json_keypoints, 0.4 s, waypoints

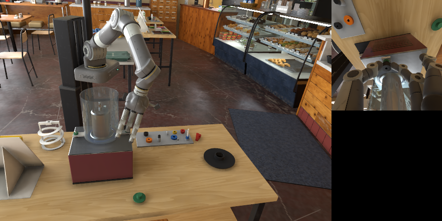R 468 -501 205, -28 -7 -96, 17 -98 2, 19, tips 0 -23 176, 30 95 176, 0 20 177, -30 97 176. Base. Camera 799 -1384 787, -16 87 -47, 97 21 6
{"arm": {"points": [501.3, -493.2, 320.5, 464.6, -481.9, 205.1, 471.4, -520.5, 205.8], "thumb": [0.0, -22.8, 175.5], "index": [30.3, 94.7, 175.9], "middle": [0.0, 19.7, 177.0], "ring": [-30.3, 97.0, 175.6]}, "base": [0.0, 0.0, 0.000]}

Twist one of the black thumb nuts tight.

{"arm": {"points": [500.7, -492.7, 321.3, 465.3, -489.0, 206.1, 469.6, -512.5, 206.5], "thumb": [0.0, -5.8, 168.5], "index": [30.3, 95.0, 175.5], "middle": [0.0, -5.3, 167.0], "ring": [-30.3, 94.8, 176.6]}}
